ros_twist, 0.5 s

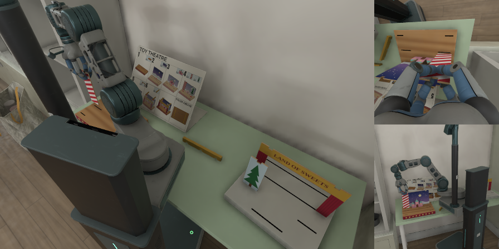R 338 468 234, -8 -19 -98, 89 42 -15, 5, tips 0 -11 156, 11 0 156, 0 12 156, -12 0 156. Base. Camera -351 -286 809, 67 23 -71, 33 -94 0

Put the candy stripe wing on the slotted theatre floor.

twist: {linear: {x: -0.001, y: -0.007, z: -0.028}, angular: {x: 0.00, y: 0.00, z: 0.00}}
gripper: {position: 0.000}
thumb: {thumb_x: 0.000, thumb_y: 0.000, thumb_z: 0.000}
index: {index_x: 0.000, index_y: 0.000, index_z: -0.002}
middle: {middle_x: 0.000, middle_y: 0.000, middle_z: 0.000}
ring: {ring_x: 0.000, ring_y: 0.000, ring_z: 0.000}
cmd_vel: {linear: {x: 0.000, y: 0.000}, angular: {z: 0.000}}
